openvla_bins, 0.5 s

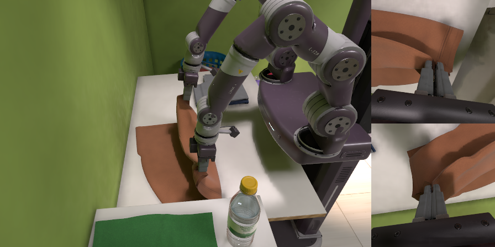R 4 -109 1014, -14 76 63, 7 65 -76, 4. L 54 137 808, -4 77 64, 8 64 -76, 9. Base. Camera 776, -5 -76 -65

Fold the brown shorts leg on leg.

97 149 143 128 131 122 0 106 142 138 128 129 117 18 128 128 128
